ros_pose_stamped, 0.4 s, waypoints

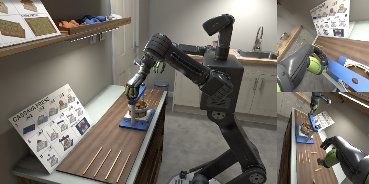R 394 -333 242, 16 23 -96, 56 78 27, 41, tips 15 19 124, 24 75 125, 6 75 125, -10 40 66, -21 40 59. L 466 101 220, 1 0 -100, -59 -81 -1, 31, tips 15 -22 125, 24 -69 125, 6 -68 125, -10 -40 66, -22 -39 60. Base. Camera 164 1076 699, 24 -88 -40, -96 -27 0
right_pose: {position: {x: 0.3937, y: -0.3326, z: 0.2417}, orientation: {x: 0.302, y: 0.943, z: 0.132, w: 0.040}}
right_gripper: {position: 0.0413}
right_thumb: {thumb_x: 0.0147, thumb_y: 0.0186, thumb_z: 0.1241}
right_index: {index_x: 0.0243, index_y: 0.0749, index_z: 0.1253}
right_middle: {middle_x: 0.0063, middle_y: 0.0750, middle_z: 0.1252}
right_ring: {ring_x: -0.0096, ring_y: 0.0403, ring_z: 0.0660}
right_little: {little_x: -0.0215, little_y: 0.0395, little_z: 0.0591}
left_pose: {position: {x: 0.4657, y: 0.1014, z: 0.2195}, orientation: {x: -0.950, y: 0.311, z: -0.004, w: 0.003}}
left_gripper: {position: 0.0311}
left_thumb: {thumb_x: 0.0148, thumb_y: -0.0225, thumb_z: 0.1247}
left_index: {index_x: 0.0236, index_y: -0.0687, index_z: 0.1251}
left_middle: {middle_x: 0.0060, middle_y: -0.0685, middle_z: 0.1249}
left_ring: {ring_x: -0.0100, ring_y: -0.0402, ring_z: 0.0658}
left_little: {little_x: -0.0216, little_y: -0.0389, little_z: 0.0597}
base: {forward: 0.0000, left: 0.0000, turn_left: 0.000}

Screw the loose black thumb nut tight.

right_pose: {position: {x: 0.3942, y: -0.3306, z: 0.2423}, orientation: {x: 0.302, y: 0.943, z: 0.132, w: 0.040}}
right_gripper: {position: 0.0414}
right_thumb: {thumb_x: 0.0148, thumb_y: 0.0187, thumb_z: 0.1242}
right_index: {index_x: 0.0243, index_y: 0.0747, index_z: 0.1253}
right_middle: {middle_x: 0.0062, middle_y: 0.0751, middle_z: 0.1252}
right_ring: {ring_x: -0.0096, ring_y: 0.0404, ring_z: 0.0654}
right_little: {little_x: -0.0216, little_y: 0.0396, little_z: 0.0586}
left_pose: {position: {x: 0.4652, y: 0.1033, z: 0.2174}, orientation: {x: -0.967, y: 0.256, z: 0.002, w: 0.001}}
left_gripper: {position: 0.0272}
left_thumb: {thumb_x: 0.0148, thumb_y: -0.0211, thumb_z: 0.1247}
left_index: {index_x: 0.0236, index_y: -0.0625, index_z: 0.1251}
left_middle: {middle_x: 0.0060, middle_y: -0.0623, middle_z: 0.1249}
left_ring: {ring_x: -0.0100, ring_y: -0.0402, ring_z: 0.0656}
left_little: {little_x: -0.0212, little_y: -0.0392, little_z: 0.0589}
base: {forward: 0.0000, left: -0.0001, turn_left: 0.000}
